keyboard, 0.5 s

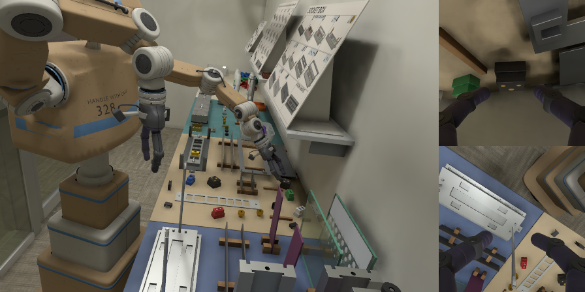R -127 346 651, 0 100 0, -49 0 87, 44, tips 0 -31 146, 0 30 146. L 331 578 1082, 62 74 -24, 35 0 94, 50, tips 0 34 146, 0 -33 147. Base. Camera 627, 5 40 91, 99 -12 0

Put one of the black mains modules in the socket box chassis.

L> d18 f19 s7
